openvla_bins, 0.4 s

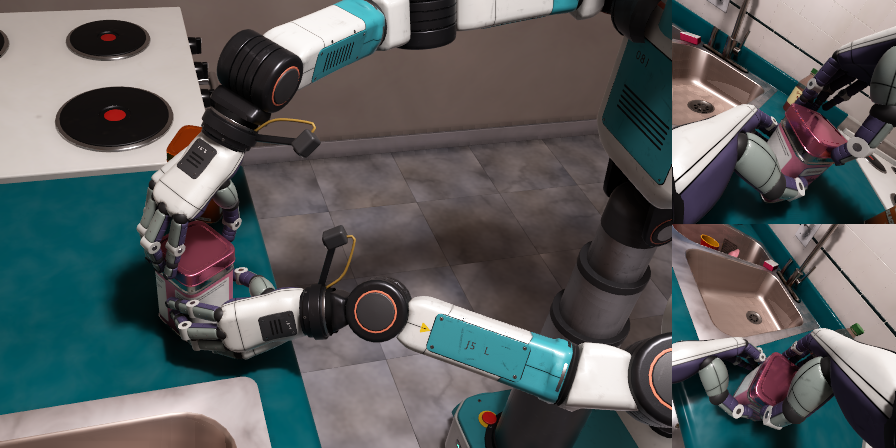R -161 30 875, -9 74 66, -69 43 -58, 75, tips 15 3 123, 21 92 122, 4 93 123, -13 93 120, -28 87 105. L -160 83 915, -70 -23 67, 70 -42 58, 67, tips 17 -7 123, 22 -90 123, 5 -89 123, -12 -88 119, -28 -86 105. Camera 741, 9 -75 -66

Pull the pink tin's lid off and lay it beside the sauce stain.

129 116 119 128 128 128 166 128 128 128 128 128 128 128 128 128 128 128 128 128 128 128 127 125 127 128 128 128 144 128 128 128 128 128 128 128 128 128 128 128 128 128 128 128
